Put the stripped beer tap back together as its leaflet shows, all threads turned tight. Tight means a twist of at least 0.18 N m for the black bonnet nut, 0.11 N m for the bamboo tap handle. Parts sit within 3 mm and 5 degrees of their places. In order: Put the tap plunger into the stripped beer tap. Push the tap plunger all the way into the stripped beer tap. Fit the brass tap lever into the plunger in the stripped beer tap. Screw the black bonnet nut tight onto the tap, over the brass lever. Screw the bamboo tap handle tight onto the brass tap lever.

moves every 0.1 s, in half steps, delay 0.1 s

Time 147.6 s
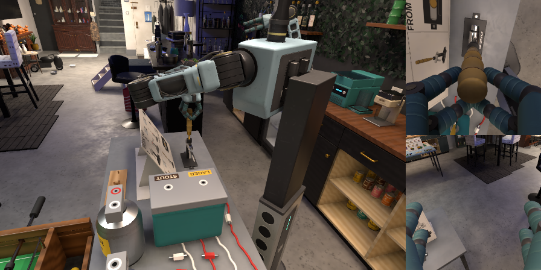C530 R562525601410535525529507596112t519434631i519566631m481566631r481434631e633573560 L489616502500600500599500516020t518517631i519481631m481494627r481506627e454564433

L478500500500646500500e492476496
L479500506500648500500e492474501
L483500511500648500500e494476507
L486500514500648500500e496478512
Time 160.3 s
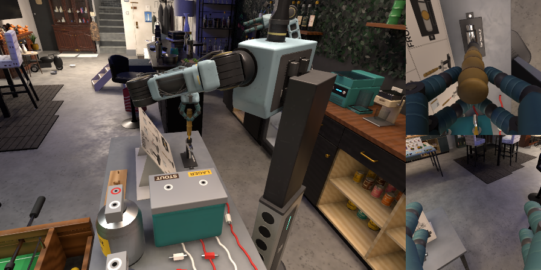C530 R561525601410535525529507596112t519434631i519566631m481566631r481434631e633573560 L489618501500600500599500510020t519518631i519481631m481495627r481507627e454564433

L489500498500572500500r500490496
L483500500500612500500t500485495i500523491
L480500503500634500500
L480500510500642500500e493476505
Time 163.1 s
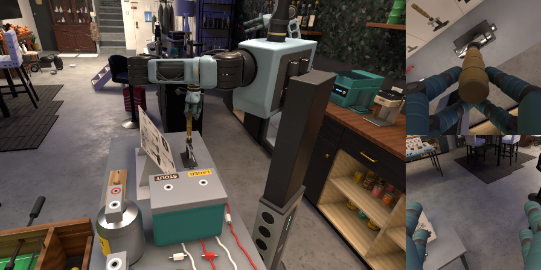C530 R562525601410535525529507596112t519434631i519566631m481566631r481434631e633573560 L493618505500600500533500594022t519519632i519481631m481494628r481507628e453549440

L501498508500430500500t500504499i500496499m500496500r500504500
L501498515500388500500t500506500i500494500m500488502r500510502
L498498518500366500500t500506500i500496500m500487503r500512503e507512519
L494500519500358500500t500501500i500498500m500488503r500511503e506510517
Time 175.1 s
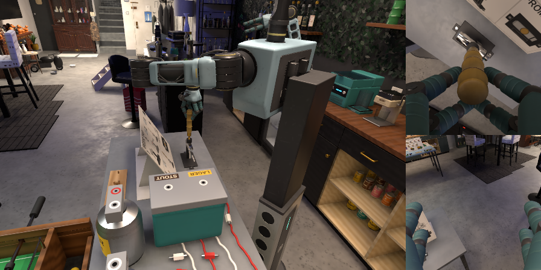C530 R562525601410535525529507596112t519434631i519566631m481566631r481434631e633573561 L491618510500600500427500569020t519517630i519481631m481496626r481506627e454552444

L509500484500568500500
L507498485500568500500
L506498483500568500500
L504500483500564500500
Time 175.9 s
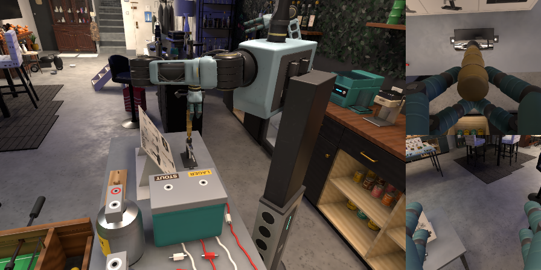C530 R562525601410535525529507596112t519434631i519566631m481566631r481434631e634573561 L494618508500600501479500598019t519517630i519482631m481496626r481506627e453551442

hold
hold
L498500494500500500500
hold
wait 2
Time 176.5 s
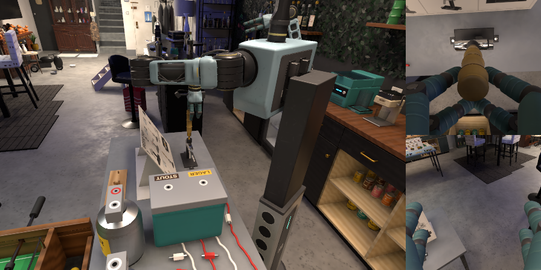C530 R562525601410535525529507596112t519434631i519566631m481566631r481434631e633573561 L494618508500600501480500598018t519517630i519482631m481496626r481506627e453551442

Lt500487495i500521491m500511494r500488494
Lt500498499i500504499m500502499r500498499
L496500495t500502500i500498500m500498500r500502500
Lt500503500i500496500m500496500r500504500
Lt500504500i500496500m500495500r500505500
Li500497500
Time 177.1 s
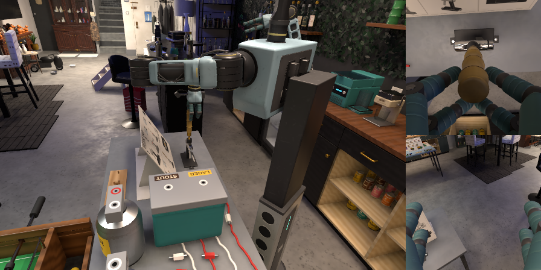C530 R561525601410535525529507596112t519434631i519566631m481566631r481434631e633573561 L493619507500600500480500598027t519521631i519478631m481492627r481510627e453551442

Li500499500m500497501r500503501
Lt499500500m500492502r500507502
L501490497t500503500i500497500m500487503r500511503
L500470494m500487503r500511503
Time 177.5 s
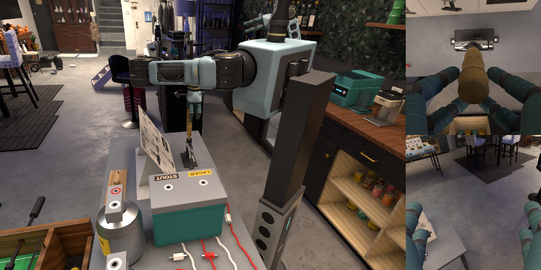C530 R562525601410535525529507596112t519434631i519566631m481566631r481434631e633573561 L493618508500600500480500598030t519523631i519476631m481484629r481517629e453551443

L498450494t500506500i500494500m500487502r500512502
L498434494
L506430498500498500500t500506501i500494500m500492501r500508501
L527434503503494501500t500504500r500506500
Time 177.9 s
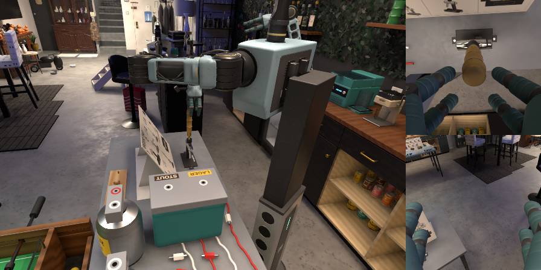C530 R561525601410535525529507596112t519434631i519566631m481566631r481434631e633573561 L493609507500600501479499598042t519530631i519471631m481472631r481528631e453547442

L553442510510482503500t500506500i500494500m500493500r500507500
L579452517518462504500t500504500m500495500
L596464522525446503500t500505500i500494500m500494500r500506500e521482556
L606482526530436501500
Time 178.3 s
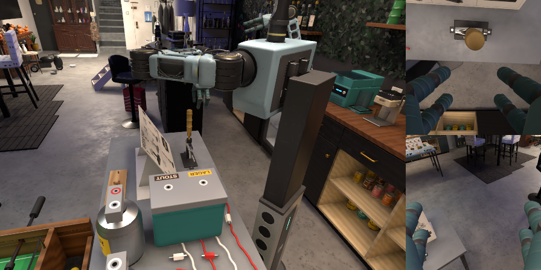C530 R562525601410535525529507596112t519434631i519566631m481566631r481434631e633573561 L505600510497600509462490592054t519535631i519465631m481465631r481535631e455544448

L602494528530438499500
L591504526525450497500
L572504520518468496500
L548504514
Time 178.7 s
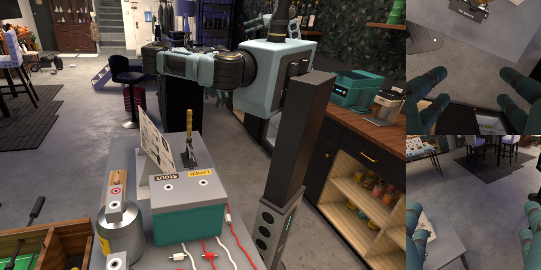C530 R562525601410535525529507596112t519434631i519566631m481566631r481434631e633573561 L521599515492597522436478574059t519537631i519462631m481463631r481538631e461544460

L526502507506494498500
L511500500
hold
hold
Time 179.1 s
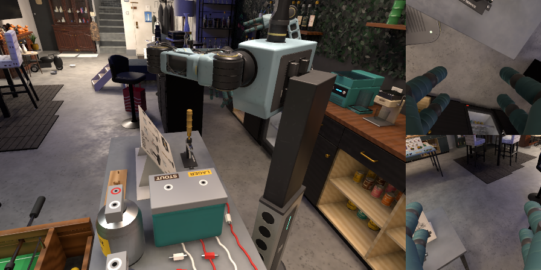C530 R562525601410535525529507596112t519434631i519566631m481566631r481434631e633573561 L524600517492597524434477571059t519537631i519462631m481463631r481538631e463544463

hold
hold
hold
hold
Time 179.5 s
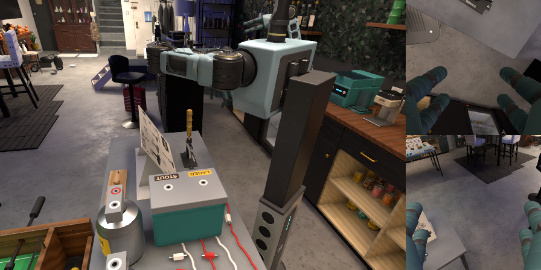C530 R562525601410535525529507596112t519434631i519566631m481566631r481434631e633573561 L524600517493597524434477571059t519537631i519462631m481463631r481538631e463544463

hold
hold
hold
hold
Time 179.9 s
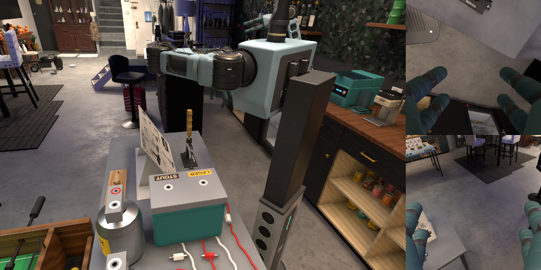C530 R562525601410535525529507596112t519434631i519566631m481566631r481434631e633573561 L524600517493597524434477572059t519537631i519462631m481463631r481538631e463544463

done
